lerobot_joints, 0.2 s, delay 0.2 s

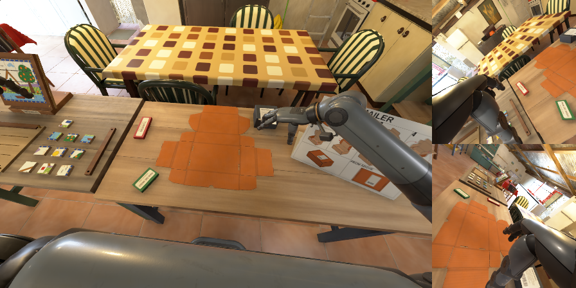R joints 19 62 -20 123 82 -61 -20, 517 -169 215, 6 12 -99, 46 88 13, 96, tips 17 -13 122, 29 106 123, 6 97 124, -18 102 122. L joints -29 62 70 130 90 -98 10, 332 503 432, 0 0 -100, -100 0 0, 71, tips 17 13 122, 29 -105 123, 6 -43 75, -13 -40 67. Torso joints 724. Base. Head 6 54. Camera 123 8 668, 58 6 -81, 11 -99 0
{"right_j1.pos": 18.7, "right_j2.pos": 62.1, "right_j3.pos": -20.3, "right_j4.pos": 122.6, "right_j5.pos": 82.2, "right_j6.pos": -60.8, "right_j7.pos": -19.7, "right_grip.pos": 100, "right_thumb_x.pos": 16.9, "right_thumb_y.pos": -12.7, "right_thumb_z.pos": 122.0, "right_index_x.pos": 29.1, "right_index_y.pos": 106.0, "right_index_z.pos": 123.5, "right_middle_x.pos": 5.6, "right_middle_y.pos": 97.2, "right_middle_z.pos": 124.4, "right_ring_x.pos": -17.5, "right_ring_y.pos": 102.0, "right_ring_z.pos": 121.7, "left_j1.pos": -28.9, "left_j2.pos": 62.3, "left_j3.pos": 70.4, "left_j4.pos": 130.2, "left_j5.pos": 89.7, "left_j6.pos": -98.4, "left_j7.pos": 9.6, "left_grip.pos": 74, "left_thumb_x.pos": 16.8, "left_thumb_y.pos": 13.0, "left_thumb_z.pos": 121.8, "left_index_x.pos": 29.0, "left_index_y.pos": -105.0, "left_index_z.pos": 123.5, "left_middle_x.pos": 5.6, "left_middle_y.pos": -43.4, "left_middle_z.pos": 74.9, "left_ring_x.pos": -13.1, "left_ring_y.pos": -40.1, "left_ring_z.pos": 67.2, "t1.pos": 723.5, "forward.pos": 0.0, "left.pos": 0.0, "turn_left.pos": 0.0, "pan.pos": 6.1, "tilt.pos": 54.3}

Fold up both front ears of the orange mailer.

{"right_j1.pos": 18.7, "right_j2.pos": 62.1, "right_j3.pos": -20.3, "right_j4.pos": 122.6, "right_j5.pos": 82.2, "right_j6.pos": -60.8, "right_j7.pos": -19.7, "right_grip.pos": 74, "right_thumb_x.pos": 16.8, "right_thumb_y.pos": -12.7, "right_thumb_z.pos": 121.9, "right_index_x.pos": 29.1, "right_index_y.pos": 105.0, "right_index_z.pos": 123.5, "right_middle_x.pos": 5.6, "right_middle_y.pos": 43.8, "right_middle_z.pos": 76.0, "right_ring_x.pos": -12.8, "right_ring_y.pos": 39.7, "right_ring_z.pos": 71.2, "left_j1.pos": -28.9, "left_j2.pos": 62.4, "left_j3.pos": 70.4, "left_j4.pos": 130.2, "left_j5.pos": 89.7, "left_j6.pos": -98.4, "left_j7.pos": 9.6, "left_grip.pos": 74, "left_thumb_x.pos": 16.9, "left_thumb_y.pos": 12.7, "left_thumb_z.pos": 121.9, "left_index_x.pos": 29.1, "left_index_y.pos": -105.0, "left_index_z.pos": 123.5, "left_middle_x.pos": 5.6, "left_middle_y.pos": -43.3, "left_middle_z.pos": 74.7, "left_ring_x.pos": -13.0, "left_ring_y.pos": -40.0, "left_ring_z.pos": 67.0, "t1.pos": 723.5, "forward.pos": 0.0, "left.pos": 0.0, "turn_left.pos": 0.0, "pan.pos": 6.2, "tilt.pos": 54.3}
